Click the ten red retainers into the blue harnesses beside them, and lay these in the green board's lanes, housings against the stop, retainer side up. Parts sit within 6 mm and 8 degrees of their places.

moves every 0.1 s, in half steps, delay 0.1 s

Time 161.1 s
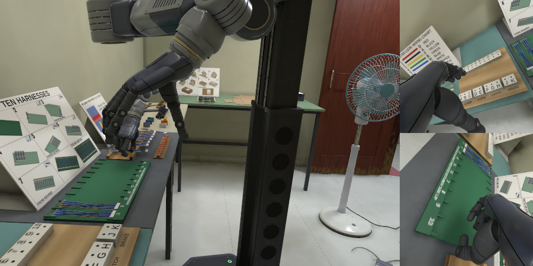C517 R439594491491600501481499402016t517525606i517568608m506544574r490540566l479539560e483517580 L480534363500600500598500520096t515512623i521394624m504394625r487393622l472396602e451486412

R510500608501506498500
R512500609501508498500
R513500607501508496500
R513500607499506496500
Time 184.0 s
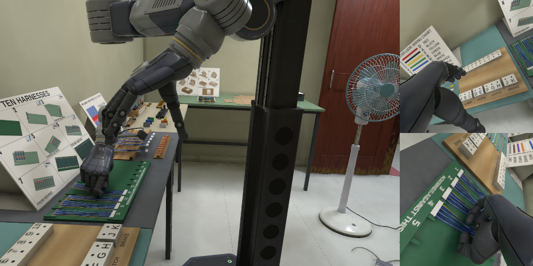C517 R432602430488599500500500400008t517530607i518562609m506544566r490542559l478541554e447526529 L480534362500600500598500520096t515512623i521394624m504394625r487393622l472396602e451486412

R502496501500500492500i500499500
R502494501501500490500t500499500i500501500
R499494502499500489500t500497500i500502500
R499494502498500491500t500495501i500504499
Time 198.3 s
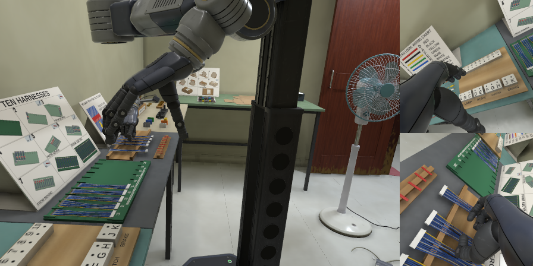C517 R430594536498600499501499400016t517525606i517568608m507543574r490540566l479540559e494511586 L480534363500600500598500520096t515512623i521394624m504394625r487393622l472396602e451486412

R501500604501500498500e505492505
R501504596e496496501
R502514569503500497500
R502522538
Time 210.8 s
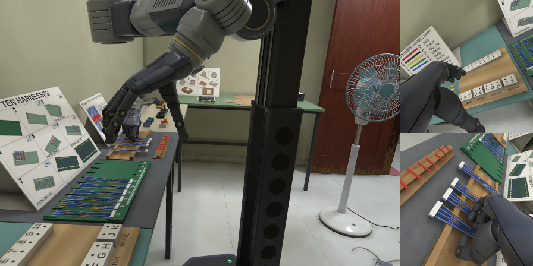C517 R430602551500600500502500400016t517525607i517569607m507543574r490541566l479539559e492513584 L480534363500600500598500520096t515512623i521394624m504394625r487393622l472396602e451486412

hold
hold
R502498499
hold
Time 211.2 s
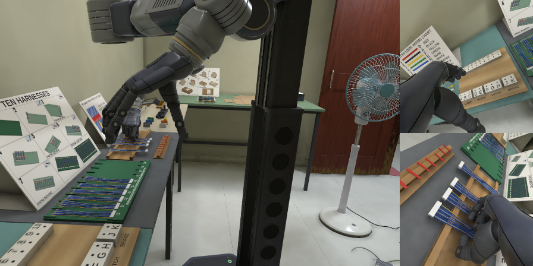C517 R429602551500600500502500400016t517525607i517569607m507543574r490541566l479539559e491513584 L480534363500600500598500520096t515512623i521394624m504394625r487393622l472396602e451486412

Rt501505500i501496501
hold
Ri500495500
Rt500502500i500496500
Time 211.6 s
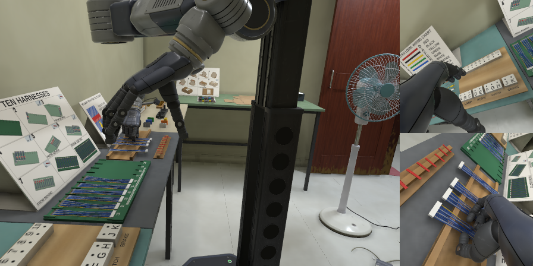C517 R429602551500600500502500400009t518529607i518564608m507543574r490541566l479539559e492513584 L480534363500600500598500520096t515512623i521394624m504394625r487393622l472396602e451486412

hold
Rt499498499i500499499
Rt500500498i501497498m500500498r500500498l500500499
Rm500500497r500500497l500500497
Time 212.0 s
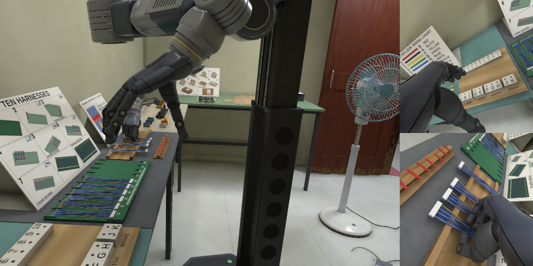C517 R429602551500600500502500400009t517529606i518562607m507543573r490541565l479539559e492513584 L480534363500600500598500520096t515512623i521394624m504394625r487393622l472396602e451486412

Rt500502499i500497499m500500497
Rm500500497r500500497l500500497
Rt500502500m500500497r500500497
Rm500500497l500501498
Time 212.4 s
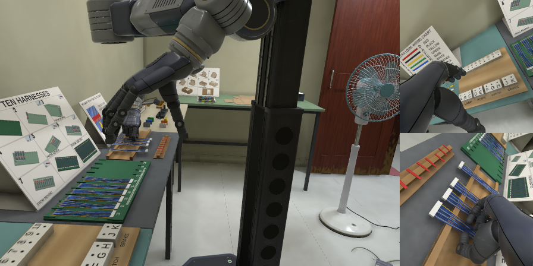C517 R429602551500600500502500400008t518529606i518562608m507543569r490541561l479539555e492513584 L480534363500600500598500520096t515512623i521394624m504394625r487393622l472396602e451486412

Rm500500497r500501498
R502486499
R503466497
R503456482499500502500e509476513
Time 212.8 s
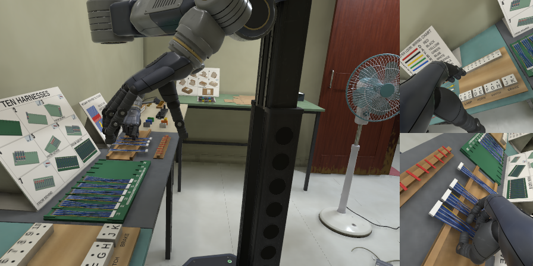C517 R430598551500600500502500400008t518530607i518562608m507543566r490541560l479540554e492512585 L480534363500600500598500520096t515512623i521394624m504394625r487393622l472396602e451486412

R501462457499500504500e504480509
R500476430e498494501
R500490409501500502500e486502496
R501498395e477506494
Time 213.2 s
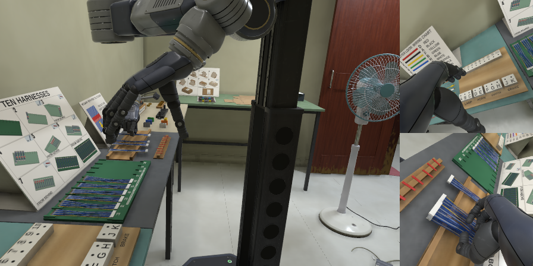C517 R430593537498600500502500400008t518530607i518562608m507543566r490541560l479540554e492509586 L480534363500600500598500520096t515512623i521394624m504394625r487393622l472396602e451486413

R502498391499500504500e470508490
R500498390e462510486
R502498393e453510483
R502498393499500504500e446508479
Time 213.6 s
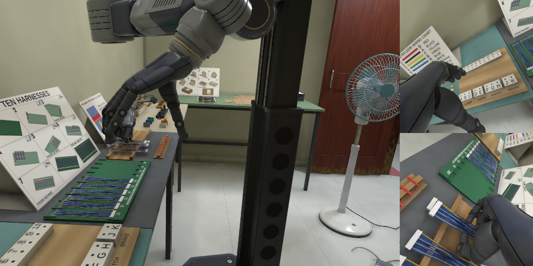C517 R430593513496600500502500400008t518530607i518562608m507543566r490541560l479540554e483511583 L480534363500600500598500519096t515512623i521394624m504394625r487393622l472396602e451486413

R502498393
R500498392499502504500
R500498392
R502498393499500504500e430508452
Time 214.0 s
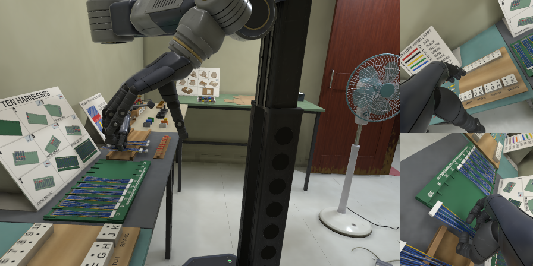C517 R430593490494600500501500400008t518530607i518562608m507543566r490541560l479540554e470514575 L480534363500600500598500520096t515512623i521394624m504394625r487393622l472396602e451486412

R502498393
R501498395499500504500
R500500399
R502508416501500504500
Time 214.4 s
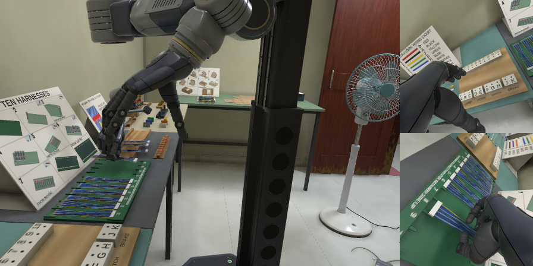C517 R430593466492600500501500400008t518530607i518562608m507543566r490541560l479540554e456517561 L480534363500600500598500520096t515512623i521394624m504394625r487393622l472396602e451486412

R503526441
R503538468499500504500e490522466
R501540488e499518481
R502530499499500504500e505514491
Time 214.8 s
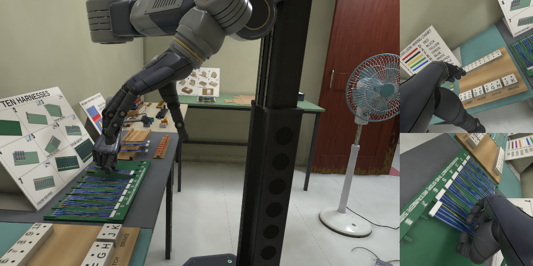C517 R431600457490600500502500400008t518530607i518562608m507543566r490541560l479540554e453521553 L480534362500600500598500520096t515512623i521394624m504394625r487393622l472396602e451486412

R501514502
hold
Rt499501499i501496499m500501500r499500499l500500499
hold
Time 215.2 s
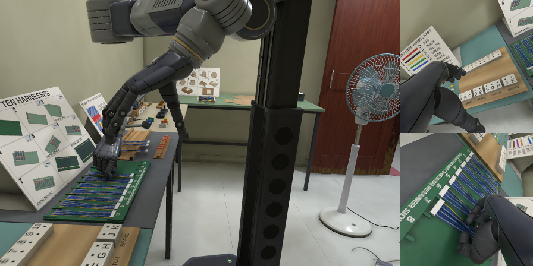C517 R430602458489599500502500400008t518530607i518562608m507544566r490541559l478540554e454522553 L480534363500600500598500520096t515512623i521394624m504394625r487393622l472396602e451486412

R502498499500498500500
R502498499500494500500
R504498499500494500500
R509500498500496500500
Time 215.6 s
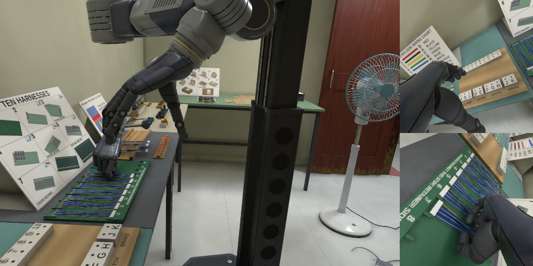C517 R431602457489599500505500400008t518530607i518562608m507544566r490541559l478540553e453522552 L480534363500600500598500520096t515512623i521394624m504394625r487393622l472396602e451486412

R510500501
R510498501
R508498502
hold
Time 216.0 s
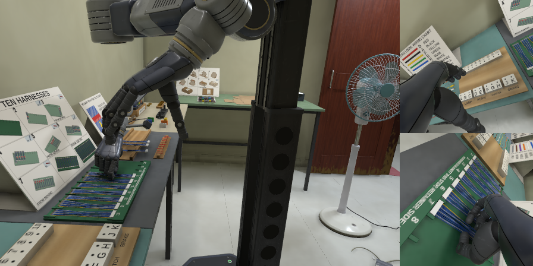C517 R432602457489599500506500400008t518530607i518562608m507544566r490541559l478540553e454522553 L480534363500600500598500520096t515512623i521394624m504394625r487393622l472396602e451486412

hold
hold
R502496501i500498499
R502494501501500498500t501500500i500499500
R502492501t500498500i500502500
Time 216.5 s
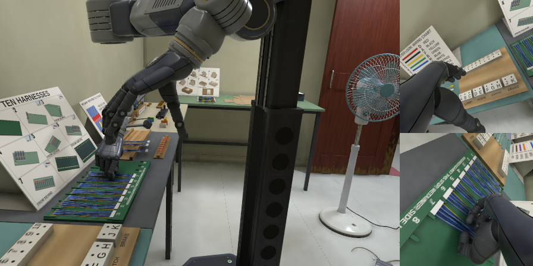C517 R432602458490599500505500400008t518530607i518562608m507544566r490541559l478540553e454522553 L480534363500600500598500520096t515512623i521394624m504394625r487393622l472396602e451486412

R502490501499500498500t500497500i500503500
R501474504499500498500t500495501i500505500
R500460515501500498500t499497500i499505500m500500503r500500502l500500502
R501466544501500498500m500499505r500499505e507472537
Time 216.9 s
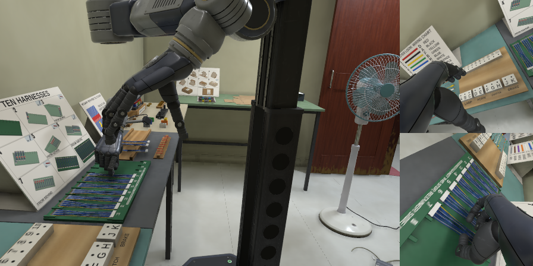C517 R432597459492600499505500400015t517525607i518567608m507544567r490541559l478540554e453519555 L480534362500600500598500520096t515512623i521394624m504394625r487393622l472396602e451486412

R501480573501502496500i499502499m500500505e525472554
R500490593m499500504r500499504l500500502e543478563
R499496603501502496500m499500503e557484565
R500498608r500500502e562486560
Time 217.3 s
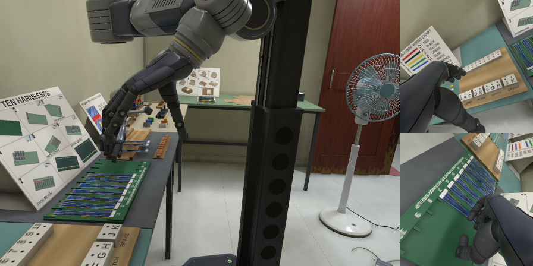C517 R431594478494600500504500400016t517525607i517569607m506544573r490540565l478540557e462514569 L480534363500600500598500520096t515512623i521394624m504394625r487393622l472396602e451486412

R500500608501502496500m500500501l501500502e567488553
R498500607e565492544
R498500607501502498500e562492537
R500500608501502496500l500499501e558490530
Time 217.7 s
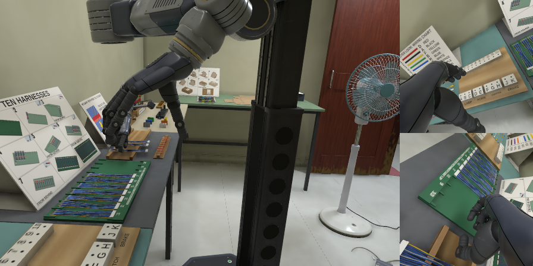C517 R431594502495600500502500400016t517525607i517569607m506544574r490540566l479540558e477512580 L480534363500600500598500520096t515512623i521394624m504394625r487393622l472396602e451487412

R500500608e552492522
R498500607501502498500e545492518
R499500605501502496500e538492514
R499500603501502496500e528492510
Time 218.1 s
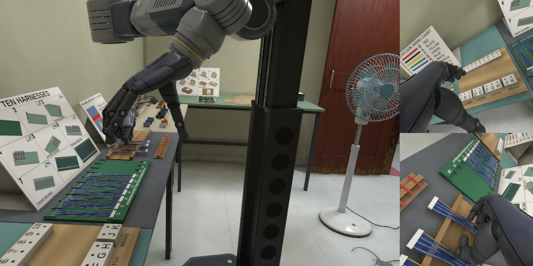C517 R430594525498600500501500400016t517525607i517569607m506544574r490540566l478539559e488510585 L480534363500600500598500520096t515512623i521394624m504394625r487393622l472396602e451486412

R499504595e519494507
R501514566501500498500
R501522535501500496500
R501516513
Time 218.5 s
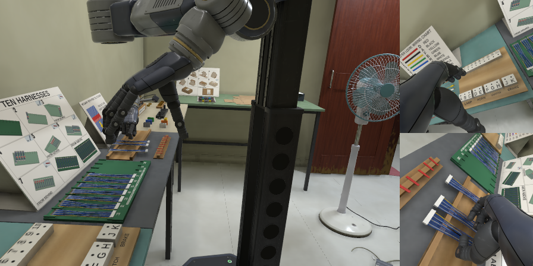C517 R429597541500600500500500400016t517525607i517569607m506544574r490540566l478539559e491511585 L480534363500600500598500520096t515512623i521394624m504394625r487393622l472396602e451486412

R501506502
hold
hold
R502506499
R500514500500502500500
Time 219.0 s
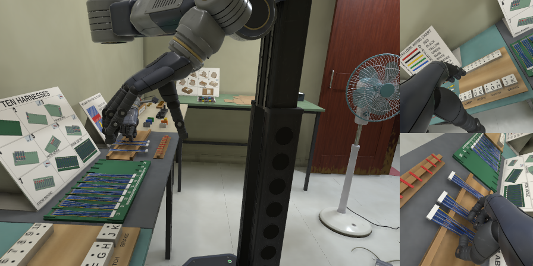C517 R429598541500600500500500400016t517525607i517569607m506544574r490540566l478539559e490512585 L480534363500600500598500520096t515512623i521394624m504394625r487393622l472396602e451486412

R501516498
R502514499
hold
hold
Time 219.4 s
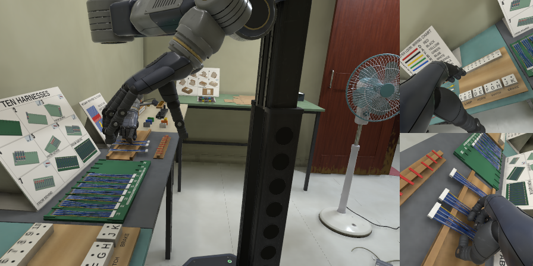C517 R429601541500600500500500400016t517525607i517569607m506544574r490540566l478539559e490514584 L480534363500600500598500520096t515512623i521394624m504394625r487393622l472396602e451486412

hold
Rt501505500i501495500
hold
Ri501495500
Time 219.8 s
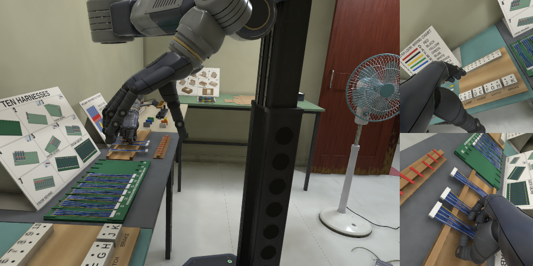C517 R429601541500600500499500400013t517527607i518567608m506544574r490540566l478539559e490514584 L480534363500600500598500520096t515512623i521394624m504394625r487393622l472396602e451486412

Rt500502500i500496500
hold
Rt500498500i499500500
Rt500500499i500498499m500500499r500500499l501500499
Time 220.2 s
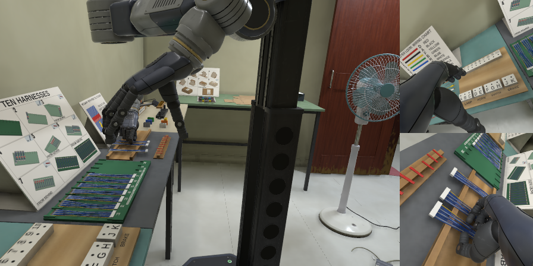C517 R429601541500600500499500400009t517529607i518563608m506544574r490540566l478539559e490514584 L480534363500600500598500520096t515512623i521394624m504394625r487393622l472396602e451486412

Rt500502498i501496498m500500497r500500497l501500497
Ri501496499m500500497
Rm500500497r500500497l500500498
Rt500502499m500500497r500500497l500501498
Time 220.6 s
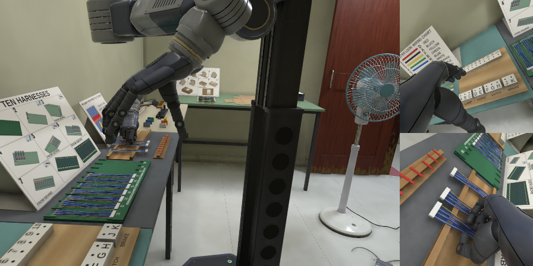C517 R429601541500600500499500400009t518529606i518563608m506544571r490540563l479539556e490514584 L480534363500600500598500520096t515512623i521394624m504394625r487393622l472396602e451486412

Rm500500497
Rm500500497r500501498l500501498
R501488498
R501470496499500502500
